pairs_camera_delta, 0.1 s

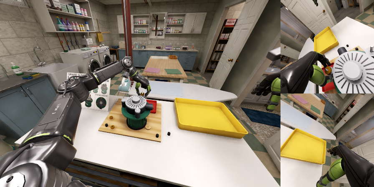R 470 22 359, 0 84 54, 50 -47 73, 96, tips 15 -12 123, 21 106 124, 4 106 125, -13 107 122, -28 104 102. L 16 3 636, -1 84 55, -100 -4 4, 30, tips 15 -24 124, 24 -69 125, 6 -69 125, -10 -42 57, -22 -41 52. Base. Camera 1425, 0 -84 -55

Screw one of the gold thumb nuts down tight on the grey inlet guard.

R: position x=-1 y=+0 z=+0 | L: position x=-1 y=+1 z=+0 rotation rx=-0.1 ry=-19.2 rz=-12.6 grip=+3 thumb thumb_x=+0 thumb_y=+1 thumb_z=+0 index index_x=+0 index_y=-1 index_z=+0 middle middle_x=+0 middle_y=-1 middle_z=+0 ring ring_x=+0 ring_y=+1 ring_z=+4 little little_x=+1 little_y=+1 little_z=+6 | base forward=+0 left=+0 turn_left=+0.0
